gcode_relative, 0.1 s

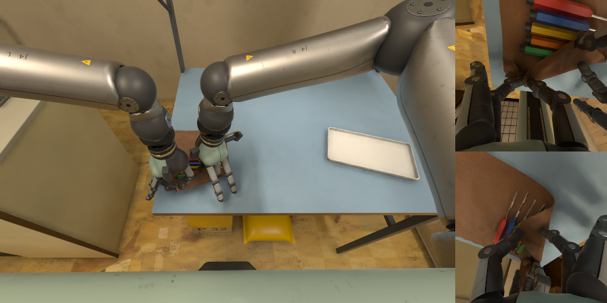R 439 58 34, -2 16 -99, -82 -57 -8, 24, tips 0 -22 145, 23 102 129, 0 20 146, -23 103 129. L 383 131 43, -12 -7 -99, 13 -99 6, 0, tips 0 0 143, 23 -84 143, 0 -16 145, -23 -86 142. Base. Camera 127 0 574, 57 -1 -82, -1 -100 0

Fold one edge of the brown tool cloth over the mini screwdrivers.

T1 G91 G1 X0.0 Y-0.5 Z-1.3 A0.0 B0.0 C0.0 S23.8
